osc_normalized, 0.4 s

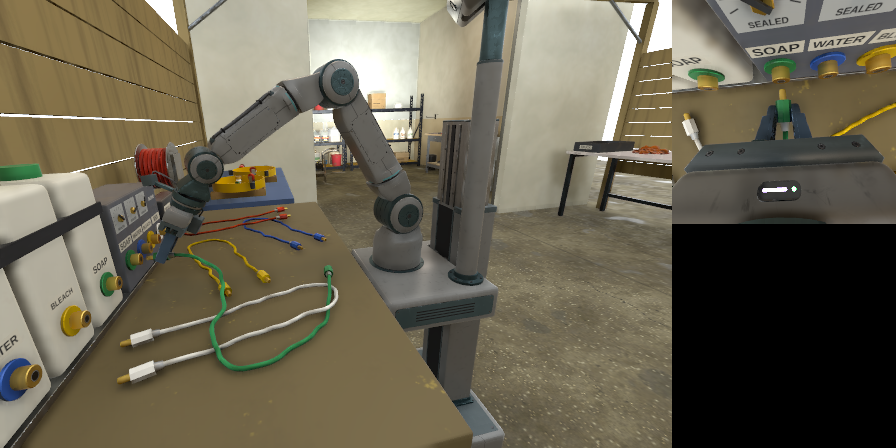R 664 101 79, 51 3 -86, 0 -100 -4, 21. Base. Camera 410 800 350, -19 -93 -32, -98 21 -3

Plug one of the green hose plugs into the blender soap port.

[0.123, 0.000, -0.005, 0.000, 0.000, 0.000, 1.00, 0.000, 0.000, 0.000]
